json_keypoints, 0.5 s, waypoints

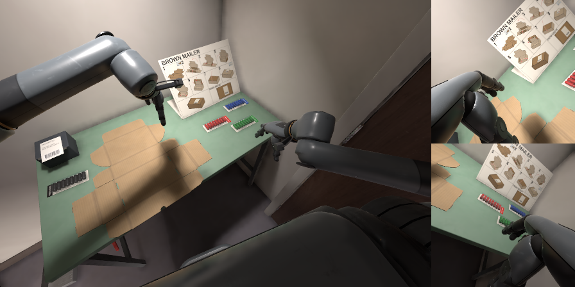R 400 -335 149, 0 0 -100, 100 0 0, 96, tips 17 -13 122, 29 106 123, 6 107 125, -18 107 121. L 607 3 250, 0 0 -100, -100 0 0, 96, tips 17 13 122, 29 -106 123, 6 -107 125, -18 -107 121. Base. Head -20 53. Camera 121 -26 643, 57 -21 -79, -35 -94 0
{"right": {"points": [400.6, -335.0, 269.1, 342.4, -335.0, 149.2, 458.4, -334.9, 149.0], "thumb": [16.8, -12.7, 121.9], "index": [29.1, 106.0, 123.5], "middle": [5.6, 107.0, 124.6], "ring": [-18.0, 106.8, 121.1]}, "left": {"points": [607.4, 2.9, 369.7, 549.3, 2.8, 249.8, 665.3, 2.9, 249.6], "thumb": [16.8, 12.6, 122.0], "index": [29.1, -106.0, 123.5], "middle": [5.6, -106.9, 124.6], "ring": [-18.0, -107.0, 121.0]}, "base": [0.0, 0.0, 0.000], "head": [-0.353, 0.917]}

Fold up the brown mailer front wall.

{"right": {"points": [399.9, -335.3, 269.2, 341.8, -335.2, 149.3, 457.8, -335.2, 149.2]}, "left": {"points": [606.5, 2.1, 369.9, 548.5, 2.1, 249.9, 664.5, 2.1, 249.9]}, "base": [-7.4, -0.7, 0.206]}
